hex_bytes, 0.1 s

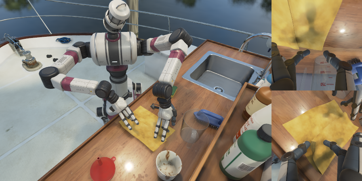R -22 731 556, 63 76 -16, 16 -32 -93, 37, tips 0 -28 145, 23 100 132, 0 26 146, -23 101 130. L 184 724 480, 26 94 -22, 66 -1 75, 37, tips 0 28 145, 23 -103 129, 0 -27 146, -23 -103 129. Camera 762, 0 69 73, 100 0 0

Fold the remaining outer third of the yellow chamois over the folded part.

7FD7F47F98207E57E7B4180080080080080180C800800800800800800800800800800800800B34800800800800800800800800800800800800
